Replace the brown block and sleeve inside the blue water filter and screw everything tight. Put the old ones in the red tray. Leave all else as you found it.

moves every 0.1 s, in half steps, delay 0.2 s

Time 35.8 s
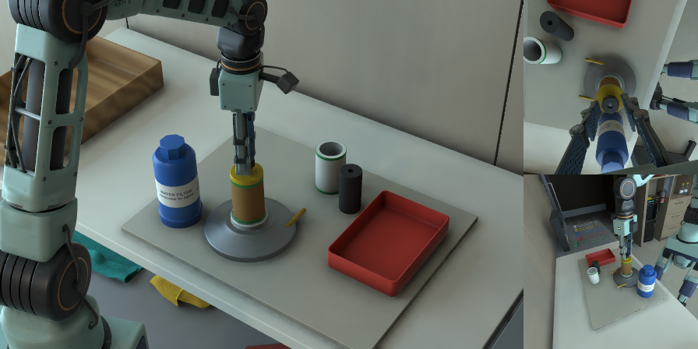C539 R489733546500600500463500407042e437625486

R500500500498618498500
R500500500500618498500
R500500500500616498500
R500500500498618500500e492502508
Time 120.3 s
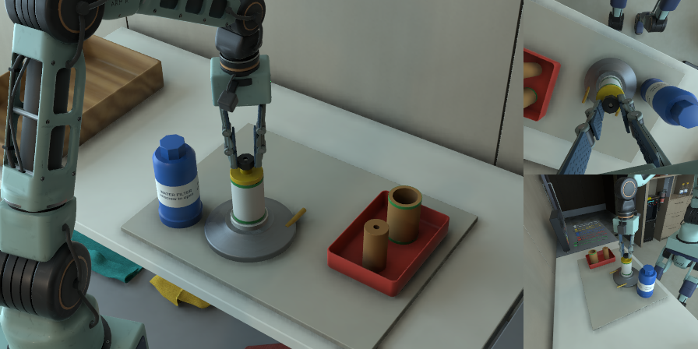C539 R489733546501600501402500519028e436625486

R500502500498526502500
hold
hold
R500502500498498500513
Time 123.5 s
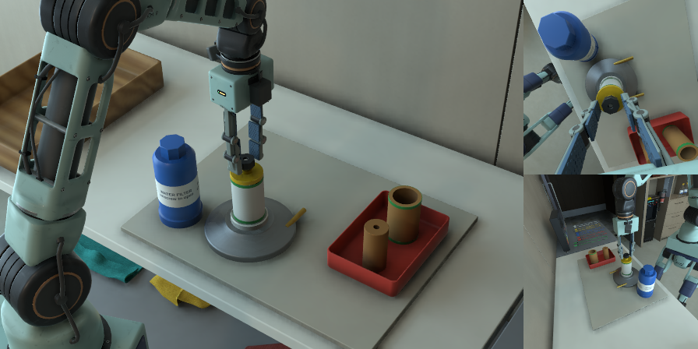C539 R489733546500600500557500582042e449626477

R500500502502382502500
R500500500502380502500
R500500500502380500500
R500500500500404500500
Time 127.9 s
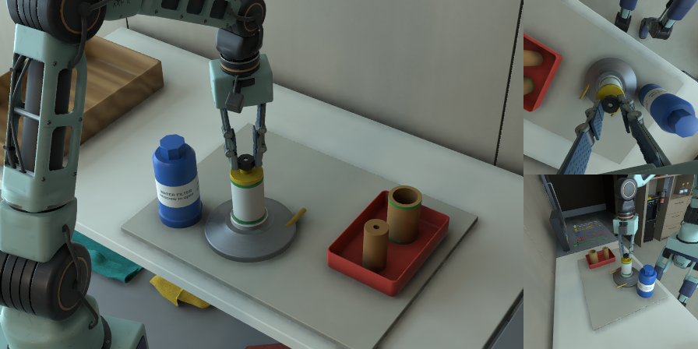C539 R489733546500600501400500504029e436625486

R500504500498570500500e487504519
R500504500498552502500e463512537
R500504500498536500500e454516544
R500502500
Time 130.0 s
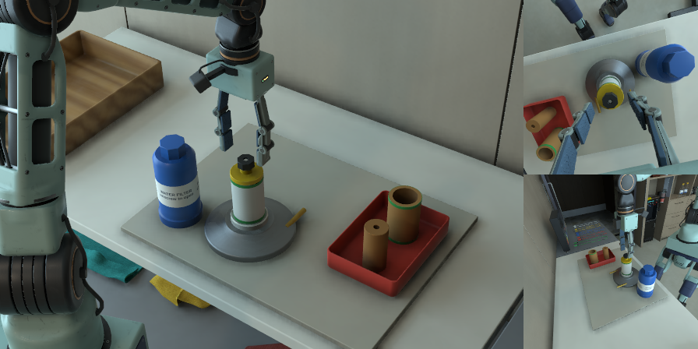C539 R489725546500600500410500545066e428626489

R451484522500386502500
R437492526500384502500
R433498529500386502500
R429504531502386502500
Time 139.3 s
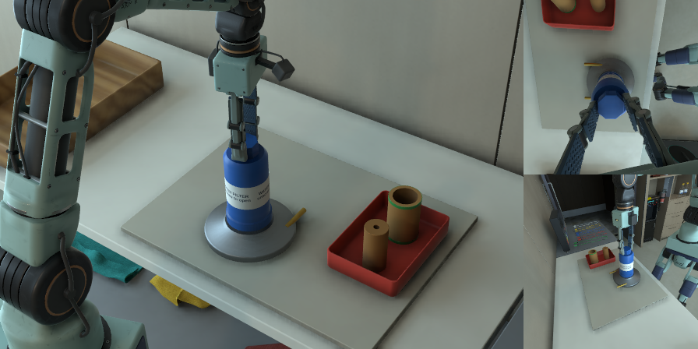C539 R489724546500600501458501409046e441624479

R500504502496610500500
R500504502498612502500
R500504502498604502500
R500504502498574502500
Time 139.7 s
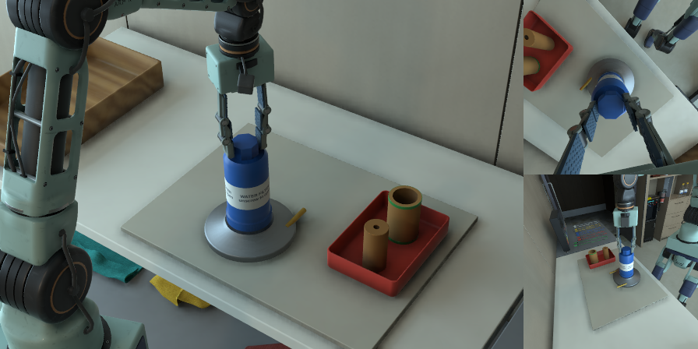C539 R489725546501600501402501482046e438624481

R500504502498542502500
R500504502498528502500
R500504502500524502500
R500504502500526502500
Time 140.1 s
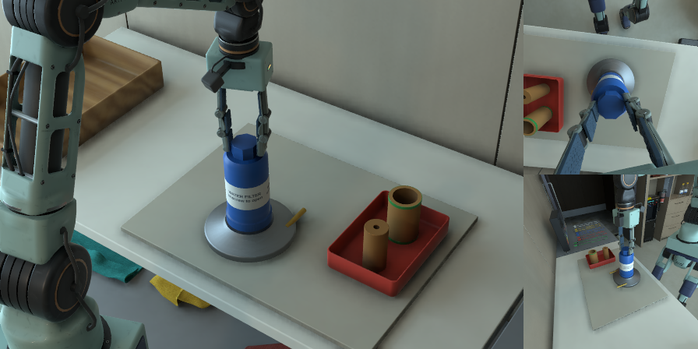C539 R489725546501600500405500531046e437624482

R500504502500526502500
R500504502500526502500
R500506500500524502500e485504517
R500506502500518502500e475504523
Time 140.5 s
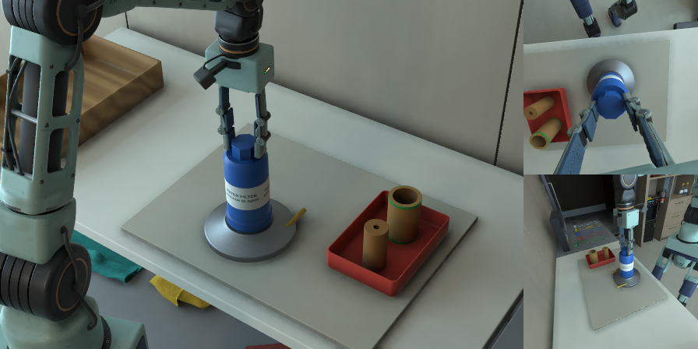C539 R489725546500600500412500548046e437624482

R500504502
hold
R500504502500500502500
hold
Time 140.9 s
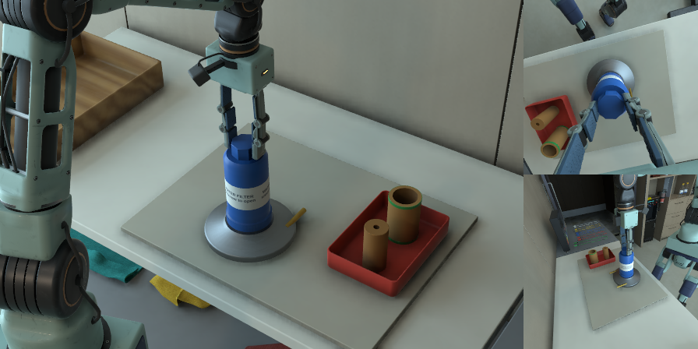C539 R489725546500600500419500559046e433624485

hold
R500500500500500500500
hold
hold
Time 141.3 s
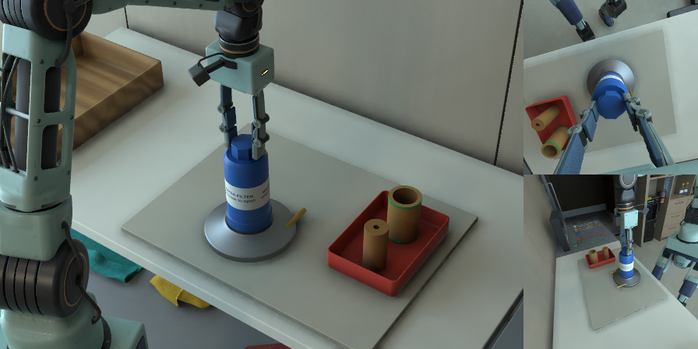C539 R489725546500600500420500560046e433624485

hold
R500500502500498500514
hold
R500500500500500500500
hold
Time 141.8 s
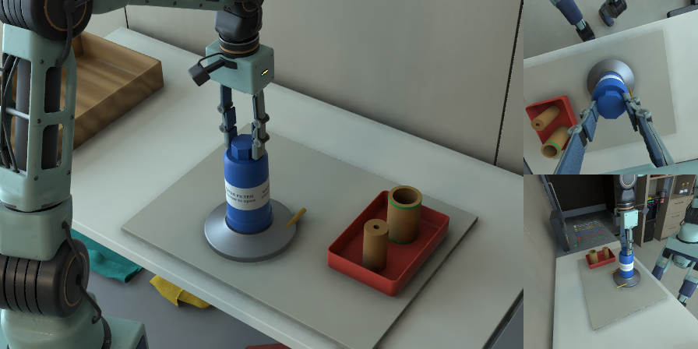C539 R489725546500600500419500559046e433624485

hold
hold
R500502500500480500500
R500502502500434500500
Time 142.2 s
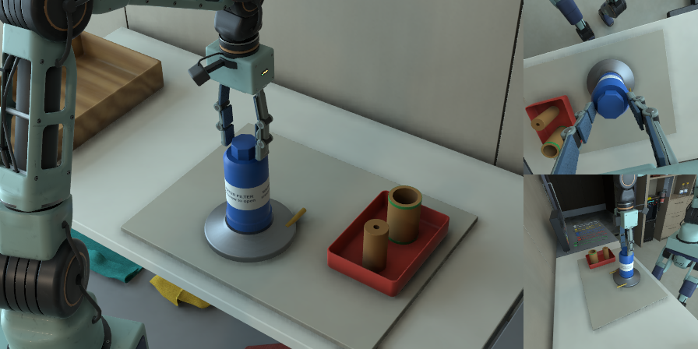C539 R489725546500600500420500559060e433624485

R500502502500398502500
R500500500500384502500
R502500498502382502500
R500500500502382500500
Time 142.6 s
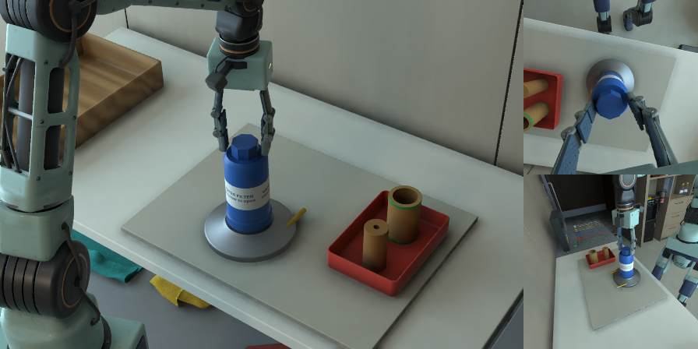C539 R489725546500600500400500508060e434624485

R500500500502384500500
R500500500502382502500
R500500500500384502500
R500500500500384500500
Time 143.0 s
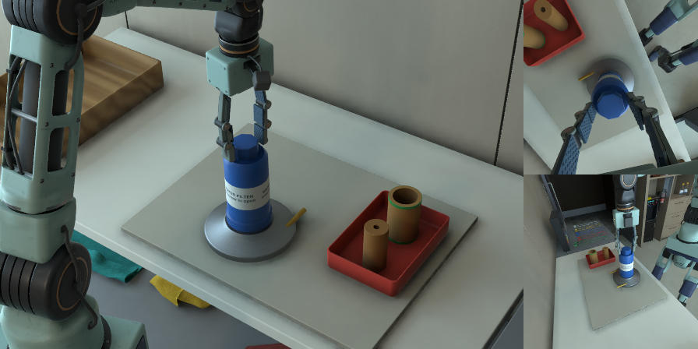C539 R489725546500600500441500419060e437624482

R500500500502380500500
R500500500502384502500
R500500500500386502500
R500500500500384500500
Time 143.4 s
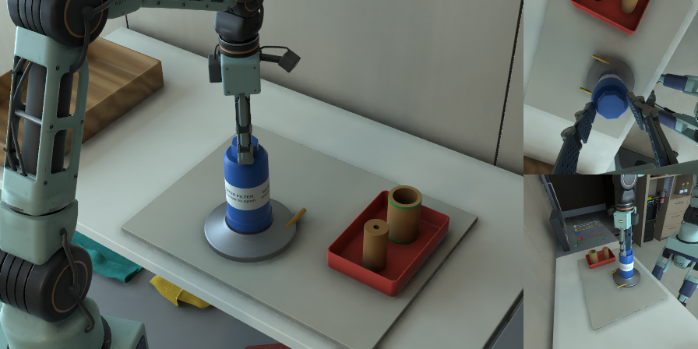C539 R489725546500600500526500403060e439624481

R500500500502380500500
R500500500502384502500
R500500500500384502500
R500500500500382500500
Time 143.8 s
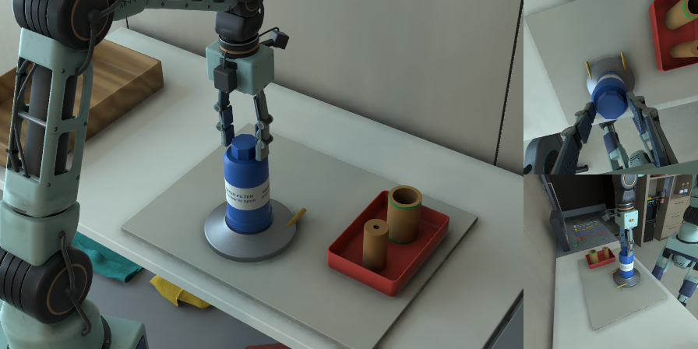C539 R489725546500600500591500459060e441624479

R500500500502384500500
R500500500502384502500
R500500500500384502500
R500500500500384500500
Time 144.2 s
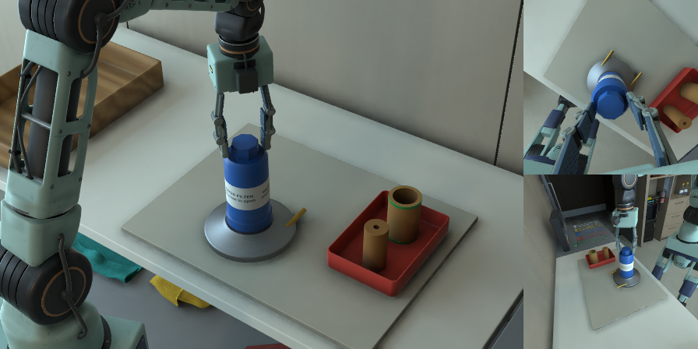C539 R489725546500600500588500547060e443624478

R500500500502384500500
R500500500502382502500
R500500500502384502500
R500500500502380500500
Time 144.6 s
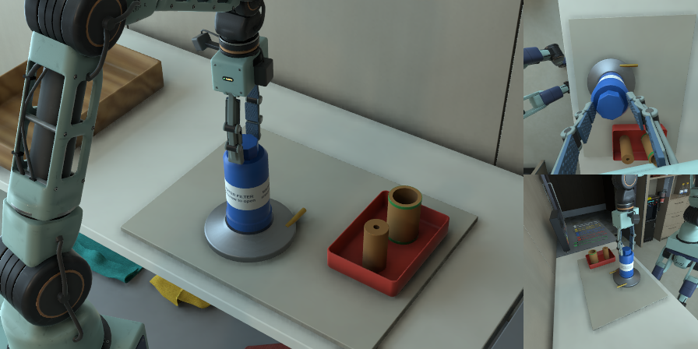C539 R489725546500600500520500598060e445624477

R500500500502384500500
R500500500500386500500
R500500500500402500500
R500500500500444500500
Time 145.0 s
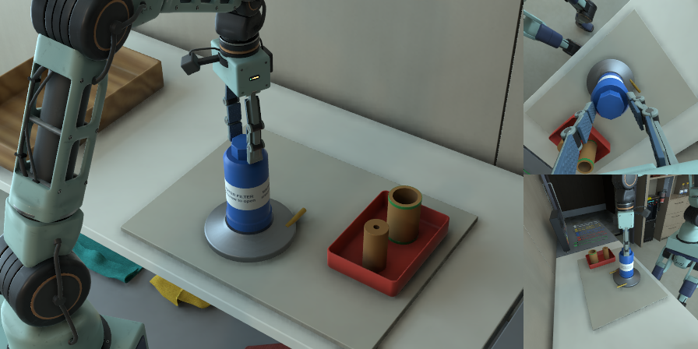C539 R489725546500600500436500577060e447624475

hold
hold
R500500500500502500478
hold
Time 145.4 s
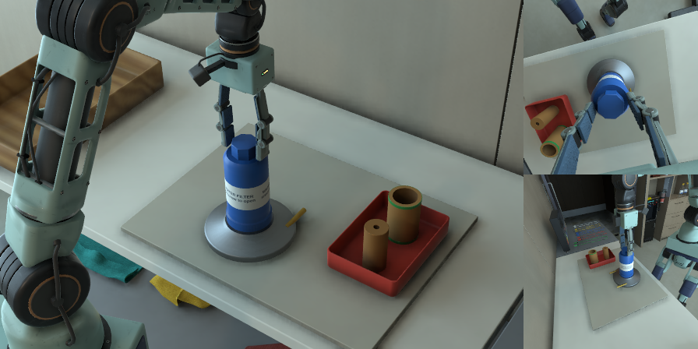C539 R489725546500600500419501559060e448624475

hold
hold
hold
hold
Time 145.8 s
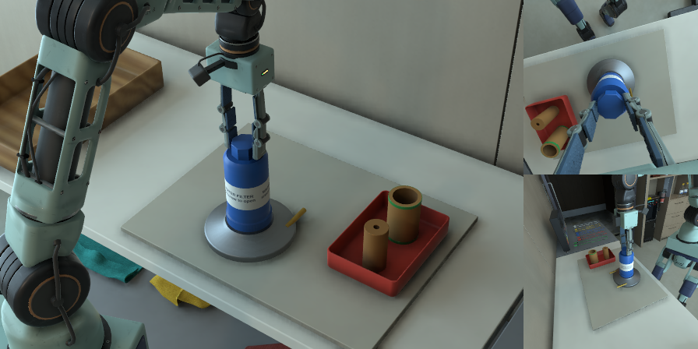C539 R489725546500600500419501559047e448624475

R500500500500502500500
R500500500500538500500
R500500500500584500500
R500500500500606500500
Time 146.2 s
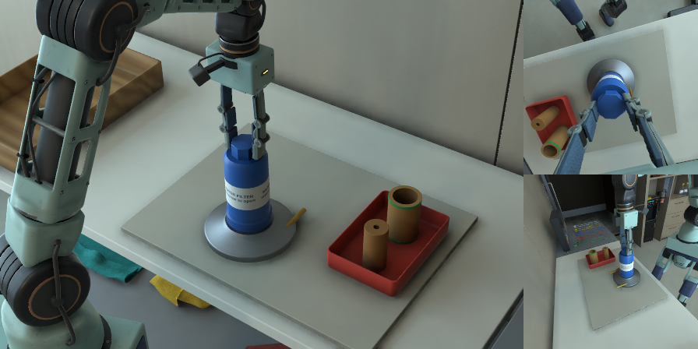C539 R489725546500600500427500568046e448624475

R500500500498612500500
R500500500498610500500
R500500500498612500500
R500500500498610498500
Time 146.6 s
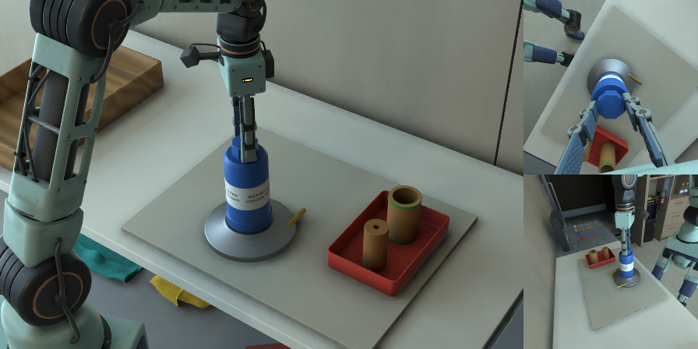C539 R489725546500600501500499600046e445624476

R500500502496612498500
R500500502496612500500
R500500502498612500500
R500500502498610502500
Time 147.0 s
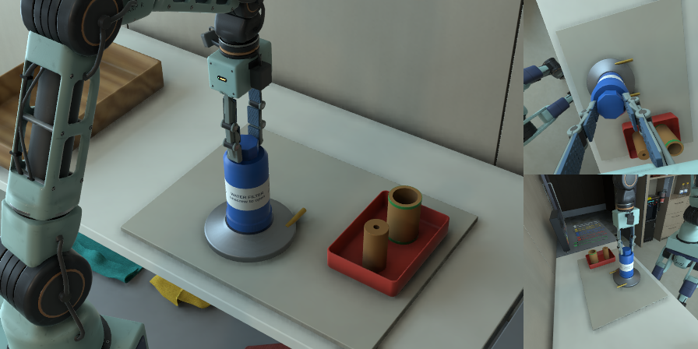C539 R489725546501600501575499566046e443624478

R500500502498610502500
R500500502498610502500
R500502502498612502500
R500502502498612502500
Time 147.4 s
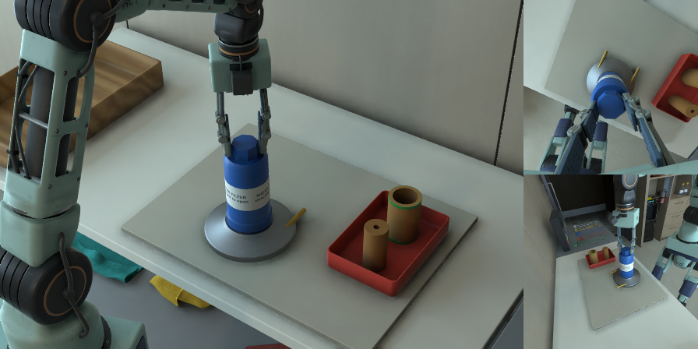C539 R489725546501600501599499488046e441624479

R500502502498610502500
R500502502500610500500e500502504
R500502502500612500500
R500502502498612500500
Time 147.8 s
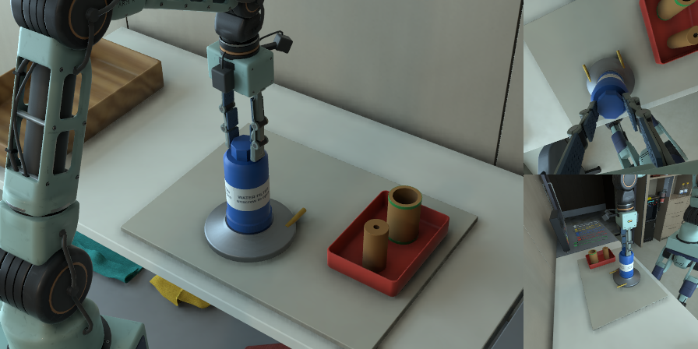C539 R489726546500600500556500417046e440624481

R500502502498610498500
R500502500498610498500
R500502500498612498500
R500502500496612500500
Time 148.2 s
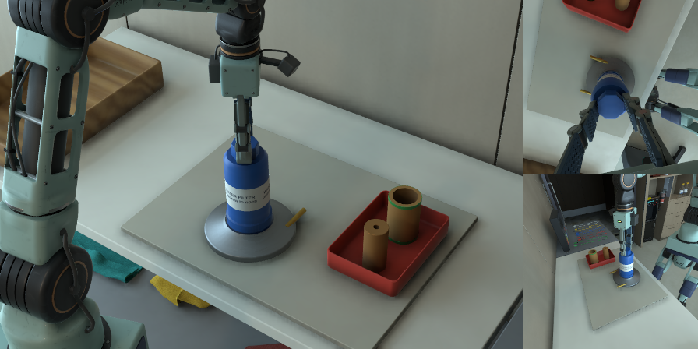C539 R489726546500600501486501401046e439624481

R500502500496610500500
R500502500496610500500
R500502500496612500500
R500502500498612502500
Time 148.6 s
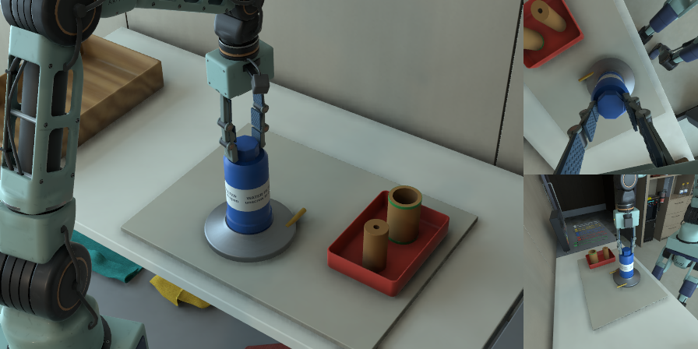C539 R489726546501600501416501446046e436624482

R500502500498610502500
R500502500498598502500
R500502500498582502500
R500502500498560502500
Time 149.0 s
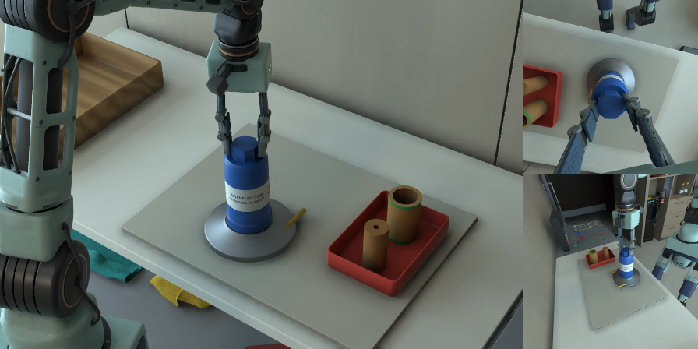C539 R489726546501600500406501533046e433624485

R500504500500544502500e485504517
R500502500500528500500e473506525
R500502500500518500500
hold
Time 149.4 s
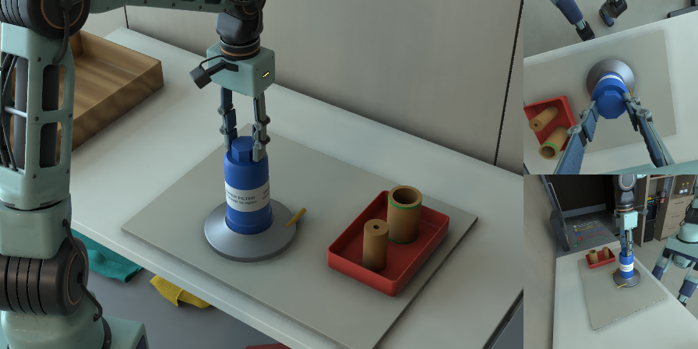C539 R489726546500600500420500560047e432625487

hold
R498502500500506500533
hold
hold
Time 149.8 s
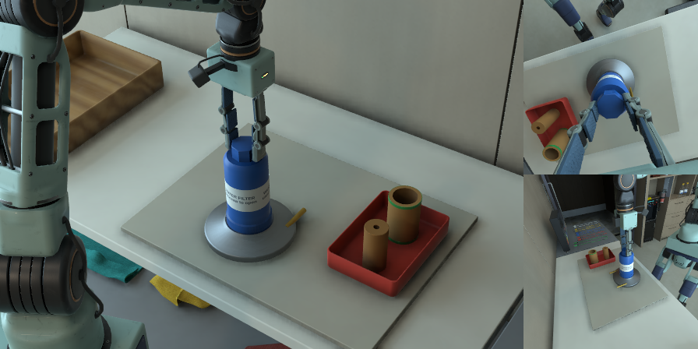C539 R489726546500600500422500563047e430625489

hold
hold
hold
R502492500
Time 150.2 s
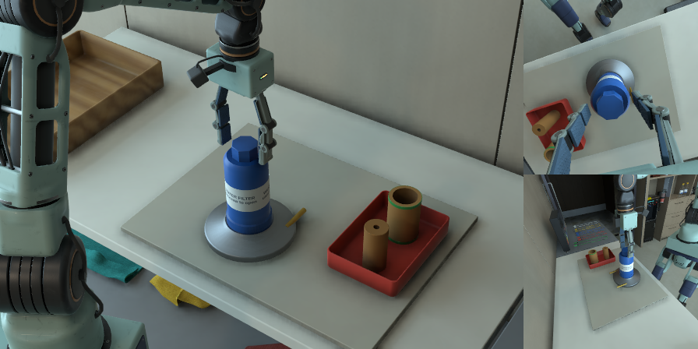C539 R489726546500600500423500564080e429625489

R502478500
R500456500500492500500
R500430500500472500500
R500414500500446500500
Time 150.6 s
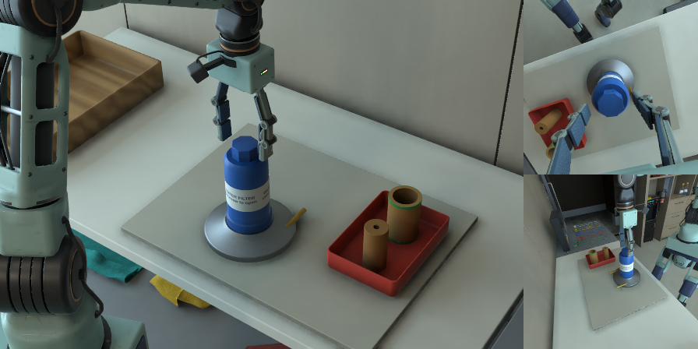C539 R489721546500600500422500563080e429625487

R500410500500414500500
R500424500500408502500
R500444502500428502500
R500468502500456500500
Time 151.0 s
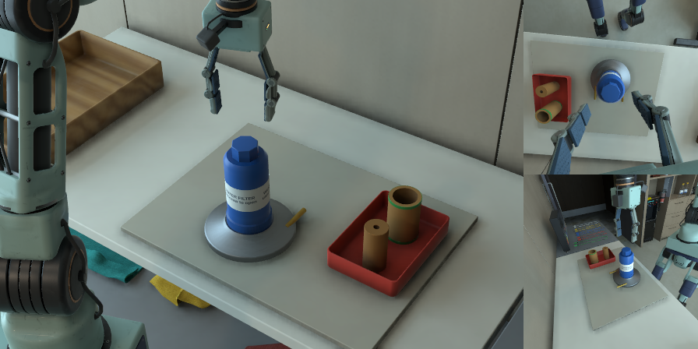C539 R489702546500600500401500511080e430622481

R500486500500482500500
hold
hold
hold
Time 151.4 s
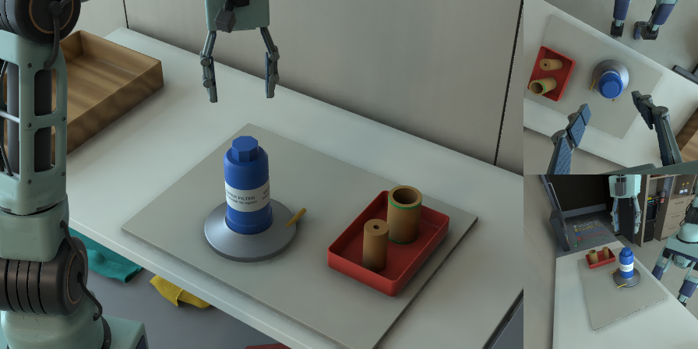C539 R489698546500600500400500491080e430622481

hold
hold
hold
hold
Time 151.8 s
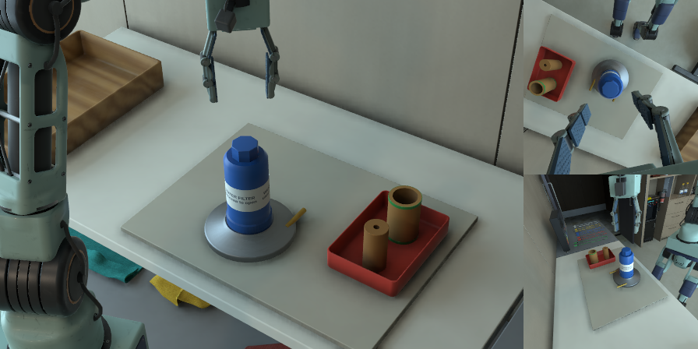C539 R489698546500600500400500492080e430622481

hold
hold
hold
hold
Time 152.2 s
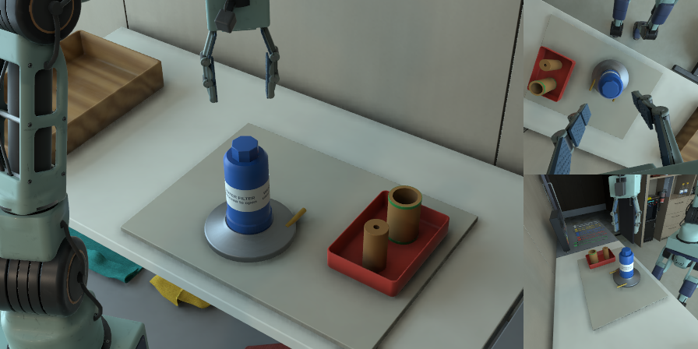C539 R489698546500600500400500492080e430622481

done
